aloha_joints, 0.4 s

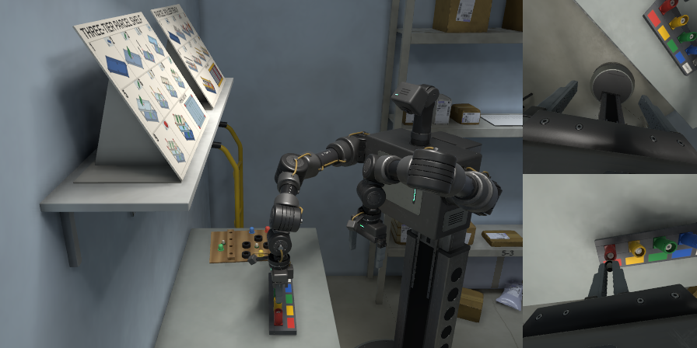R joints 92 -6 -112 56 -72 14 1, 598 -19 127, 0 0 -100, -45 -89 0, 11. L joints 119 17 -103 134 -68 16 -153, 369 117 286, 0 0 -100, 0 -100 0, 110. Torso joints 748. Base. Camera 1267 1041 1060, -46 -81 -37, -87 50 -1
[2.070, 0.300, -1.802, 2.346, -1.180, 0.286, -2.664, 1.00, 1.599, -0.107, -1.955, 0.982, -1.256, 0.237, 0.017, 0.10, 0.748, 0.000, 0.000, 0.000]

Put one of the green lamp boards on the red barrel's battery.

[2.070, 0.301, -1.802, 2.346, -1.180, 0.286, -2.665, 1.00, 1.559, -0.116, -1.975, 0.950, -1.227, 0.222, 0.003, 0.08, 0.748, 0.000, 0.000, 0.000]
